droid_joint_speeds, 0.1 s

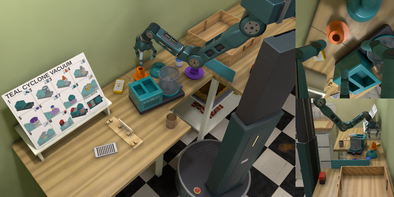R joints -40 32 86 -13 -81 -162, 494 319 1035, -1 -1 -100, -94 -34 1, 78, tips 0 -51 153, 40 23 152, -40 23 152. Torso joints 811. Base. Camera -628 832 2096, 59 -28 -75, -43 -90 0

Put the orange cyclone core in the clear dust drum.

[0.03, 0.11, -0.78, -0.05, 0.64, 0.16, 0.51, 0.000, 0.000, 0.000, -0.036, -0.019, -0.010, 0.039, -0.023, -0.010, 0.000, 0.000, 0.000, 0.00]
